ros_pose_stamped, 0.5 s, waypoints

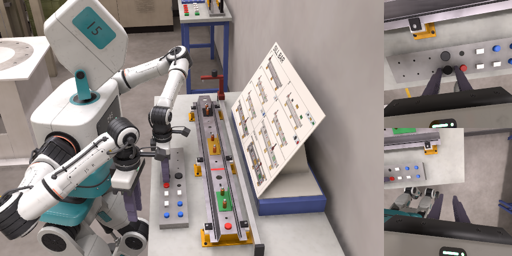R 338 -349 214, 0 0 -100, 0 -100 0, 31. L 326 17 38, 0 0 -100, 23 -97 0, 42. Base. Camera 648 -1070 982, -16 82 -55, 98 18 -3
right_pose: {position: {x: 0.3380, y: -0.3493, z: 0.2138}, orientation: {x: 1.000, y: 0.002, z: 0.000, w: 0.000}}
right_gripper: {position: 0.0306}
left_pose: {position: {x: 0.3264, y: 0.0174, z: 0.0385}, orientation: {x: -0.993, y: -0.118, z: -0.002, w: 0.001}}
left_gripper: {position: 0.0416}
base: {forward: 0.0000, left: 0.0000, turn_left: 0.000}

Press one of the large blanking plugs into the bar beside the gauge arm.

left_pose: {position: {x: 0.3267, y: 0.0178, z: 0.0383}, orientation: {x: -0.993, y: -0.118, z: -0.003, w: 0.001}}
left_gripper: {position: 0.0190}
base: {forward: -0.0001, left: 0.0000, turn_left: 0.000}
